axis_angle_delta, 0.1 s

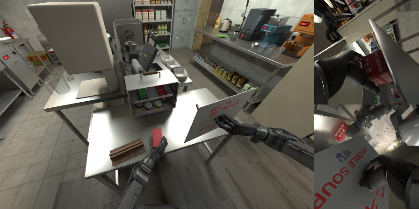R 479 -285 261, 87 49 3, -49 87 0, 35, tips 12 20 104, 18 52 104, 2 82 105, -11 56 102, -23 58 92. L 454 18 56, 98 13 -16, -17 95 -27, 78, tips 12 6 105, 18 -85 105, 3 -85 105, -11 -85 102, -23 -82 89. Base. Camera 134 2 671, 72 4 -70, 5 -100 0

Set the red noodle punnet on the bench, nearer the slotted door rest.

right position: 0.0 0.0 0.1; gripper: 1.9; thumb: 0.3 3.2 -1.3; index: -0.1 0.0 0.0; middle: 0.2 -3.7 -0.9; ring: 0.0 0.0 0.0; little: 0.0 0.0 0.0
left position: -0.8 -0.1 3.1; rotation: -0.77 -0.62 -0.18 0.1; gripper: 7.8; thumb: 0.0 -0.1 0.0; index: 0.0 0.0 0.0; middle: 0.0 0.0 0.0; ring: 0.0 0.0 0.0; little: 0.0 -0.2 -0.1
